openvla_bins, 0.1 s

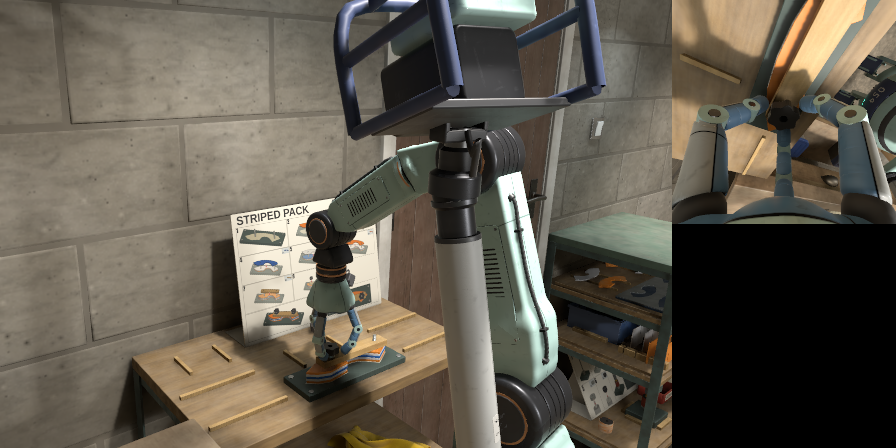R -11 249 1164, -1 96 27, 57 23 -79, 40, tips 0 -28 147, 24 14 147, -24 14 146. Base. Camera 1480, 2 -96 -27

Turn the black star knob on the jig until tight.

128 128 128 128 128 128 69 128 130 128 126 127 128 129 127 128 128 128 128
